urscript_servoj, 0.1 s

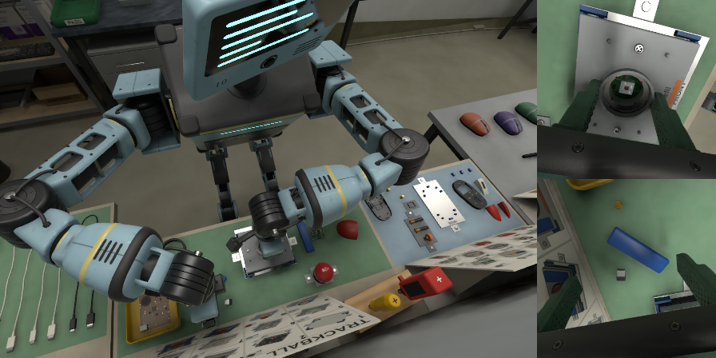R joints 138 41 -103 101 -80 84 -30, 528 -197 72, 0 1 -100, -100 1 0, 107. L joints 133 9 -98 99 98 -82 -1, 441 -35 47, -1 -1 -100, -100 1 1, 57. Torso joints 308. Base. Camera 639 -105 727, -50 17 -85, 29 96 3
servoj([2.4137, 0.7072, -1.8047, 1.7704, -1.3900, 1.4652, -0.5278]) # right
rq_move(8) # right
servoj([2.3143, 0.1489, -1.7025, 1.7299, 1.7190, -1.4301, -0.0201]) # left
rq_move(123) # left
set_torso([0.308])
set_base([0.000, 0.000, 0.0000])

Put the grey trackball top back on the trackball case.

servoj([2.4131, 0.7070, -1.8048, 1.7690, -1.3899, 1.4651, -0.5290]) # right
servoj([2.3075, 0.1477, -1.7075, 1.7292, 1.7110, -1.4255, -0.0195]) # left
rq_move(151) # left
set_base([0.000, 0.000, 0.0003])
